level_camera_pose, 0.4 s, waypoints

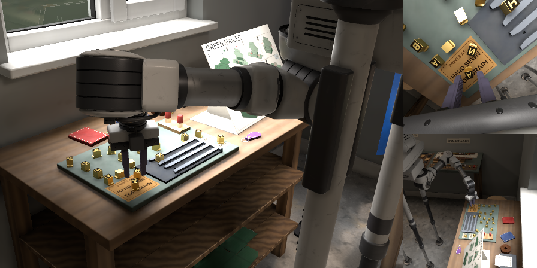R -145 552 924, 0 100 1, 95 0 32, 28. Base. Camera 618, 1 44 90, 100 -3 0
R464638481500600501595500532028 B500500500

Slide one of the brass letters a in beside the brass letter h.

R464638481500600500579500561028
